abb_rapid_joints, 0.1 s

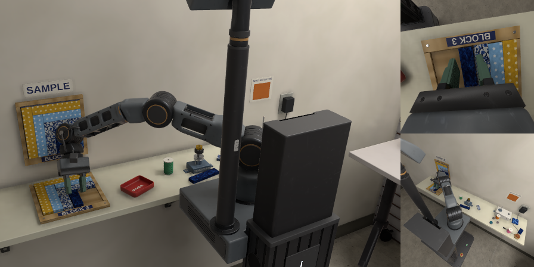R joints -52 65 53 -149 -82 -140, 335 503 933, -56 11 -82, 1 99 13, 35. Torso joints 545. Base. Camera -866 728 1697, 78 -45 -42, -48 -87 4
MoveAbsJ [-51.7,64.9,52.5,-149.0,-81.7,-140.0], vmax, fine, tool0;
g_MoveTo 35.2;
Set_torso [545.3];
Set_base [0.0,0.0,0.0];

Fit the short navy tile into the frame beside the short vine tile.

MoveAbsJ [-50.5,57.6,60.4,-148.4,-80.5,-137.9], vmax, fine, tool0;
g_MoveTo 41.1;
